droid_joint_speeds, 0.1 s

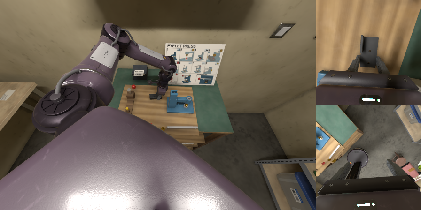R joints -12 139 29 112 -77 47 136, 415 -298 423, 0 0 -100, 0 -100 0, 110. L joints 88 43 -125 79 -66 3 82, 469 345 27, -14 15 -98, 71 70 0, 47. Torso joints 850. Base. Head 40 59. Camera 107 43 685, 39 33 -86, 64 -77 0

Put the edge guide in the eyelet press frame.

[0.01, -0.01, 0.00, 0.01, -0.01, 0.00, 0.00, 0.00, 0.13, 0.12, 0.04, 0.19, -0.12, -0.03, 0.03, 0.67, 0.000, 0.000, 0.000, 0.00, 0.00, 0.00]
